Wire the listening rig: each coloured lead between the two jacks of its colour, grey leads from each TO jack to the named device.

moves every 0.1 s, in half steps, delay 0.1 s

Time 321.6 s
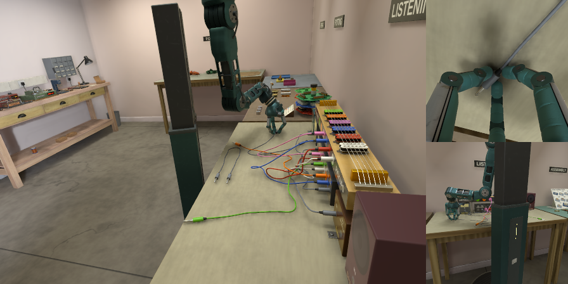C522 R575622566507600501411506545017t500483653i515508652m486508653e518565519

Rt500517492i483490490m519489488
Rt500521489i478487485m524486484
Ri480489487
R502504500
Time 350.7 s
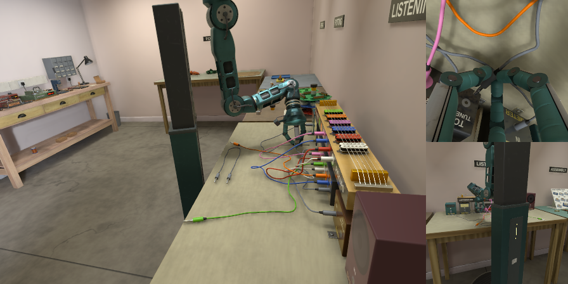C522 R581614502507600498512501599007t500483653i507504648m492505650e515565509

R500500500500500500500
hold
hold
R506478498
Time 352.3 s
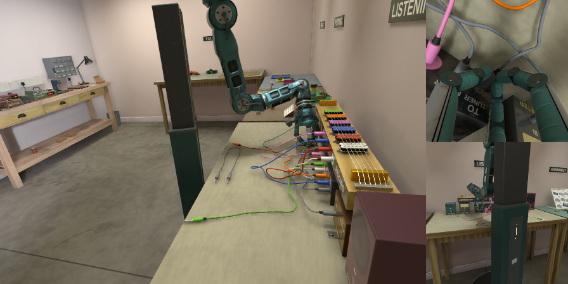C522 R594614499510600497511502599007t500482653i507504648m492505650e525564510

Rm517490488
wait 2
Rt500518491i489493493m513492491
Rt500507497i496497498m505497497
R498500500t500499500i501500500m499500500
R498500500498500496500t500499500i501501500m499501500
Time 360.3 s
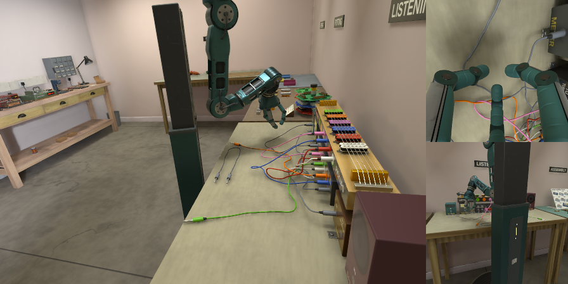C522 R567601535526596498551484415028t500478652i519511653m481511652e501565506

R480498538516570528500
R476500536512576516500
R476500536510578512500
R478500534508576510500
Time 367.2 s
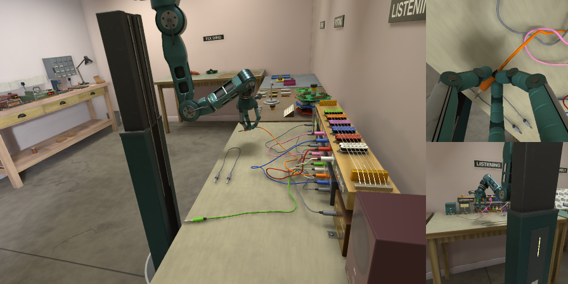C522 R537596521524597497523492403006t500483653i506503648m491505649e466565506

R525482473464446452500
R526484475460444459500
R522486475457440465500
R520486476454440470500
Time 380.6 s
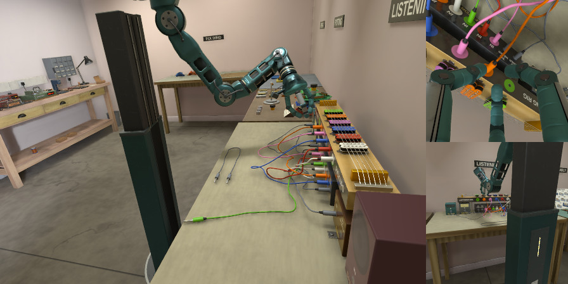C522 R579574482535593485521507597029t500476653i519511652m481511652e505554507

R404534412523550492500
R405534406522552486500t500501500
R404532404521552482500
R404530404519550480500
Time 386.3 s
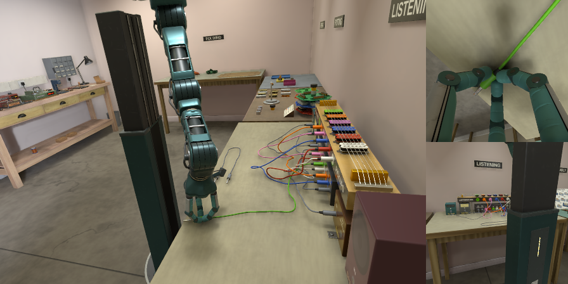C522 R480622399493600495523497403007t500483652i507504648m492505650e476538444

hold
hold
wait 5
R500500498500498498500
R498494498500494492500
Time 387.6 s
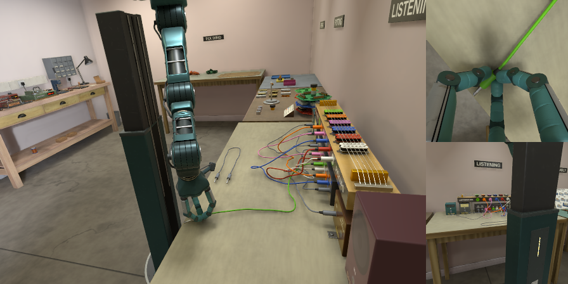C522 R480620399519598500534493406006t500482652i506504648m492504649e470540445

R499474496474466440500
R504474499460470453500
R510476508455478476500
R513476514453490499500
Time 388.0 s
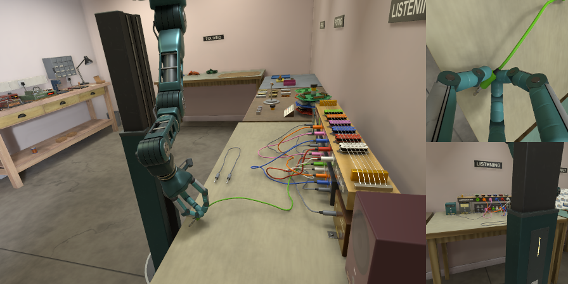C522 R481613398556582487546456423006t500482652i506504648m492504649e460550457

R519476525455502519500
R524472530455514533500
R535468536456518545500
R547464542457516553500
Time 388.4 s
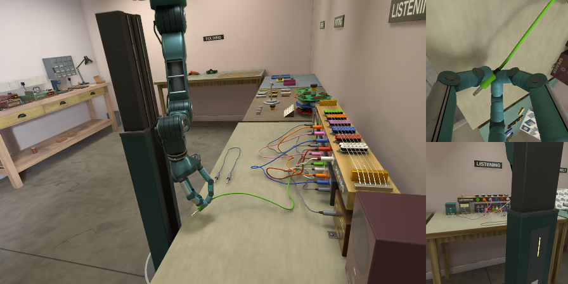C522 R484609403541583463552445435006t500482652i506504648m492504649e464560475

R558460548462494548500
R563460551472466536500
R565462551483444528500t500519490m516490488
R563464553490434524500
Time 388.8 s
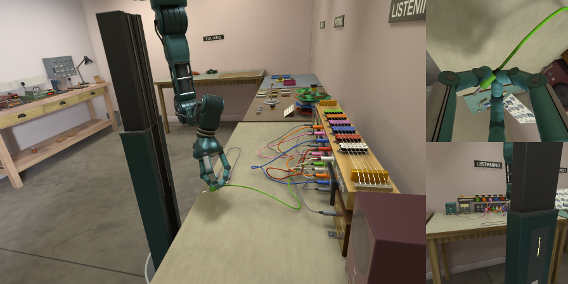C522 R498600414523581446578451460006t500482652i506504648m492504649e469564494

R564466557494430523500
R565468561494430523500
R567470563494432523500
R567472563497434525500
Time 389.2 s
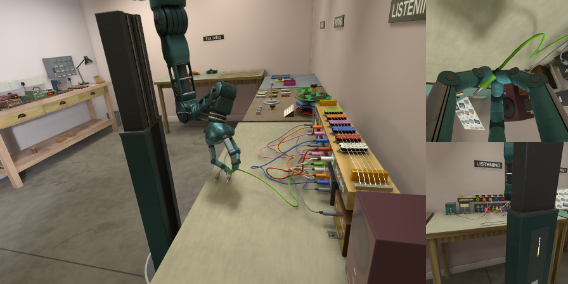C522 R511593426533583456594466505006t500482652i506504648m492504649e469565499

R565474563497436525500
R563474565494436523500
R563476565494438523500
R564478567496442523500
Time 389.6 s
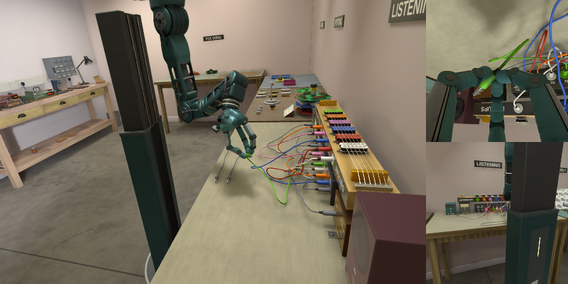C522 R524588440534588468586484548006t500482652i506504648m492504649e472565500

R566478569496444521500
R566480569496446521500
R564480569496448519500
R562484572497450519500i486490490
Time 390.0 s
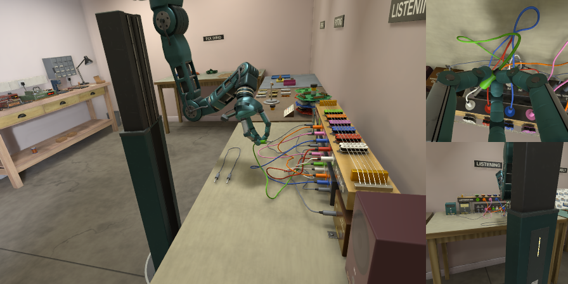C522 R538584455530593478563498577006t500482652i506504648m492504649e478564501

R561486572497454517500i486490490
R561488572499456515500i486490490
R561490574501458514500i486490489m516490488
R562490578501460514500i487491490m515490489
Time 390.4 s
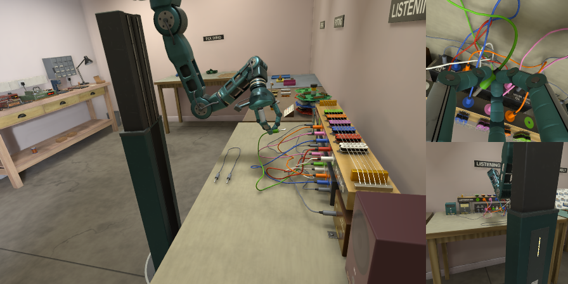C522 R550581470525596485536505593006t500482652i506504649m492504649e487562503

R563492584500462512500t500514494i492494495m509493494
R566494589502464510500t500514493i492494494m510493493
R571496596504468509500i492494495m509493494
R575500604504474509500t500515493i492493494m510493493
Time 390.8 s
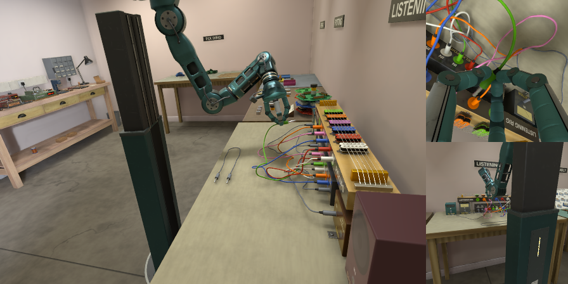C522 R563580488520598491510507599007t500482652i507504649m492504650e497558508

R580512591506488511500i492493494m510493493
R582528566509502515500t500517492i489492492m512492492
R568530534509512515500t500519490i487490490m514490489
R546526508508514511500t500520489i486490489m516490488
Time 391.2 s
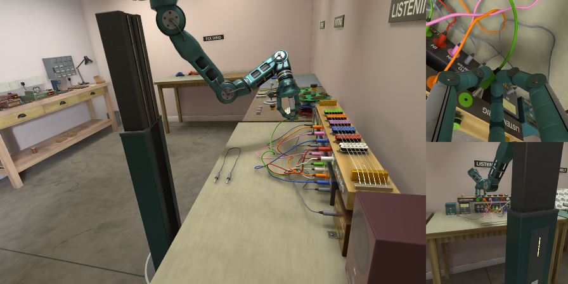C522 R579584503510599496507503600007t500482652i507504649m492504650e513549514

R521516494505510505500i486490489m516490489
Ri486490489m516489489
Rt500517492i489491492m512491492
R500498500i489491492m512491491
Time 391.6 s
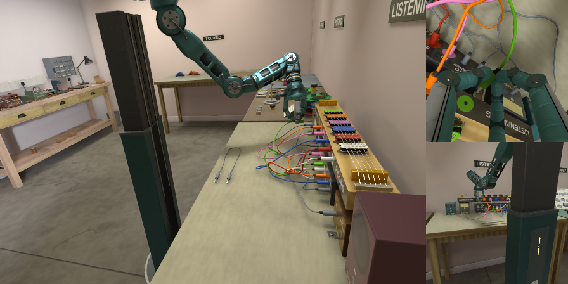C522 R581586503507600498512501599006t500482652i507504649m492504650e516547513

Ri489491492m512491491
Rt500517491i489491491m512491491
R511502496i489491491m512491491
R525502493500500502500i489491491m512491491
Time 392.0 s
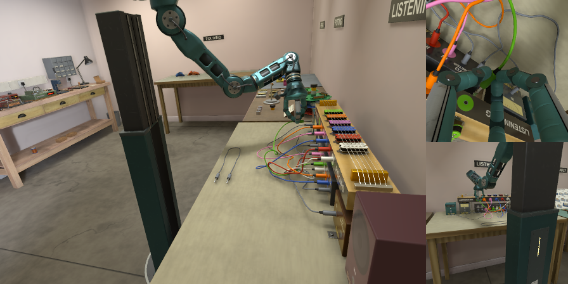C522 R582587502507600498512501599006t500482652i506504649m492504650e517546513

R537502491501498504500i489491492m512491491
R541502490i489491492m512491491
R537502489i489491492m512491491
R529500492500500498500i489491492m512491491
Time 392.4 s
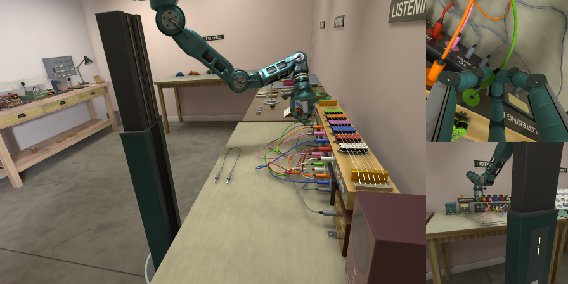C522 R590587500505600498511501599006t500482652i507504649m492504650e524540512

R521498494499500494500i489491491m512491491
R517498495498500490500t500514493i492493494m509493494
R513498495t500515493i492492493m509493493
Rt500517492i490491492m511491492
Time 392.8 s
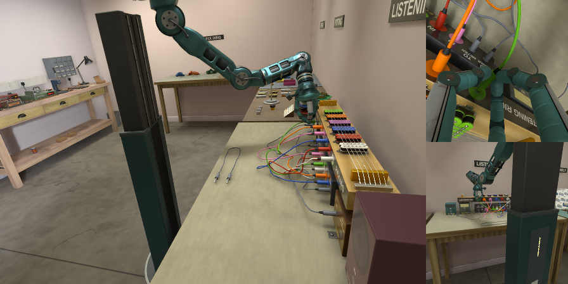C522 R593587500509600498511501599007t500482652i507504649m492504650e525539512

Rt500519490i487490490m514490489
R506500499t500520489i486489489m515489488
Ri486489489m515489488
Rt500518491i488490491m514490490
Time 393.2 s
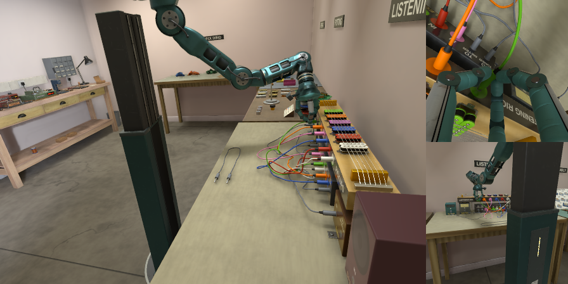C522 R594587499509600498511501599006t500482652i506504649m492504650e525538512

R502500500t500508497i494495496m506495496
R502502500500500500500t500499500i501500500m499500500
R500502500t500499500
R500500500500500498500t500499500i502501500m498501500
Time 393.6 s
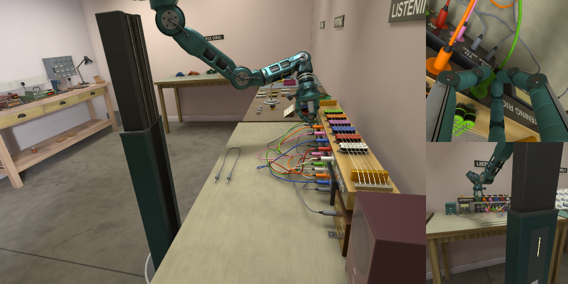C522 R594587499509600498511501599009t500480652i508504649m492505650e525538512

R498502500497500493500t500499500
R496502501493500485500
R494504503490500478500t500499499m499501500
R494504503487500472500t500500499
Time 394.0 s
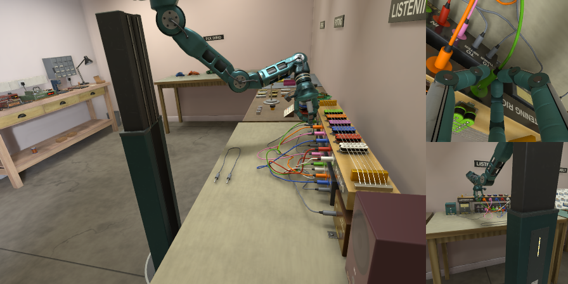C522 R594587500519598493511505599012t500479652i509505649m490506650e520543513

R493506503484500468500i501501500
R492506501484500468500
R494506501490500478500
R498504500496500489500
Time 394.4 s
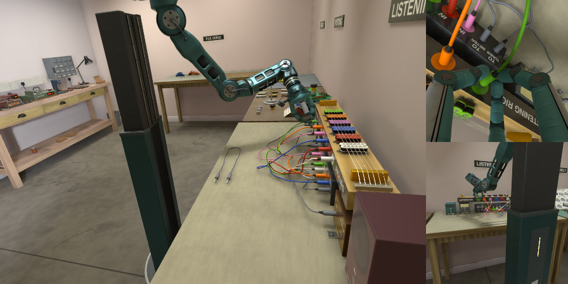C522 R593588500538591484513512598013t500479652i509505649m490506650e510551515

hold
Rt500501500
R502500500t500499501i507504504m496502503
R502500500500498502500m500500503
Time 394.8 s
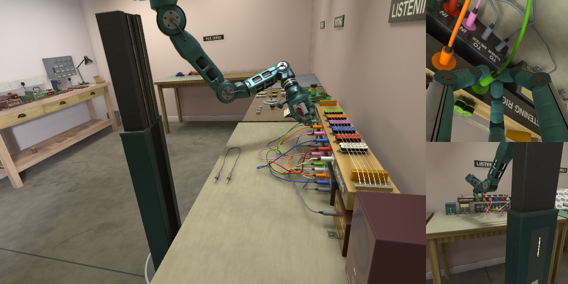C522 R593588500540590483513512598014t500479652i511506649m489506650e509552515

R502498498500496502500
R502498498500496502500t500499500i502501501m504498500
R500500498m505497500
Rt500503499i498499499m503498498
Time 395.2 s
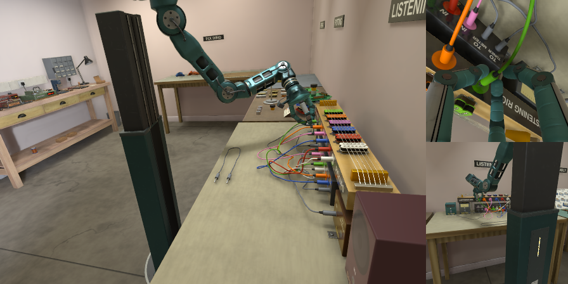C522 R593588500539591485511512599019t500477653i516509652m490506653e509552514

Rt500512495i486492493m514492491
Rt500520491i477487485m523487482
Rt500520490i478487484m524486481
R500498500500502502500t500521489i482489486m525486480
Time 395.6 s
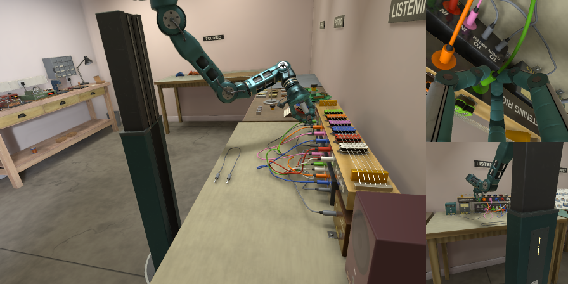C522 R593588499539591485511512599007t500481652i507504648m493504651e509552514

R504498501501504506500t500518491i487492491m520488485
R510498500t500516492i489493493m518489487
R518498497t500516493m518490488
R524500496t500518492i487492492m520489486
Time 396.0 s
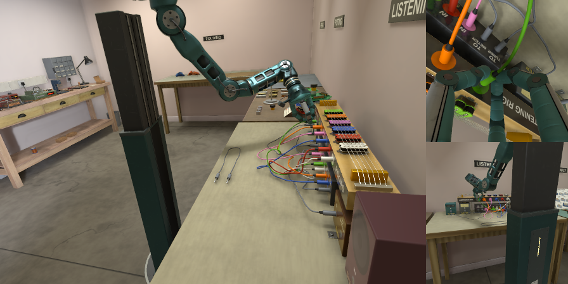C522 R594588500536592484512512598007t500480652i507504648m493504651e512550515

R527498493t500520490i484491489m522487483
R527498493t500522488i481489486m524486480
hold
hold
